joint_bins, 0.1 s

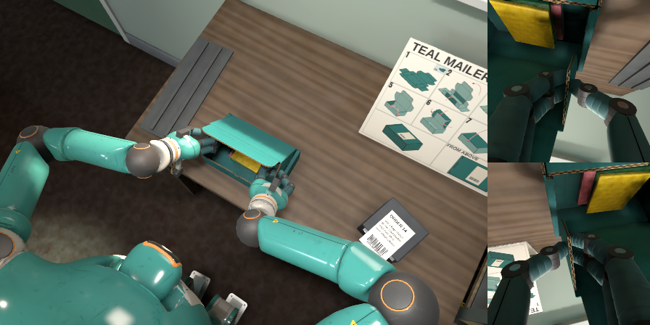R joints 100 55 -107 129 29 -65 31, 479 -98 132, 70 15 -70, -5 99 16, 0, tips 0 -7 144, 12 6 146, -12 7 147. L joints 51 47 -49 127 -155 84 166, 488 103 135, 70 -17 -69, 7 98 -17, 0, tips 0 8 144, 12 -6 146, -12 -6 146. Torso joints 483. Base. Camera 244 -221 1042, 23 22 -95, 50 -86 -8

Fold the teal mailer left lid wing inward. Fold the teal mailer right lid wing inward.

126 127 128 129 123 124 131 0 128 128 128 128 128 128 128 128 128 125 129 129 130 124 124 128 0 128 128 128 128 128 128 128 128 128 128 128 128 128
